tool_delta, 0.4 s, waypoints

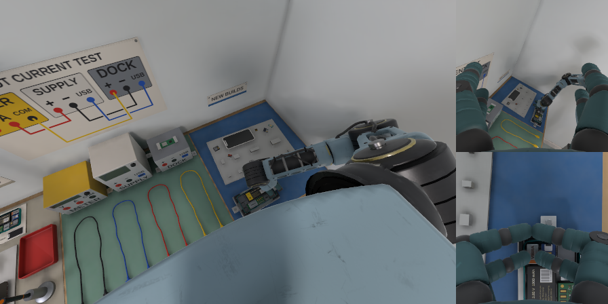R 174 685 254, 41 88 23, 48 0 -88, 0, tips 19 -7 108, 19 7 108, -19 11 110, -19 -9 110. L -452 68 114, 73 7 68, 65 -40 -65, 112, tips 19 66 131, 19 -66 131, -19 -66 131, -19 66 131. Base. Head -28 60. Camera 720, 0 87 50, 100 0 0

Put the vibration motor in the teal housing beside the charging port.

R500500500499500501512t500493501i500507501m500504499r500495499 L500500501 B501500500
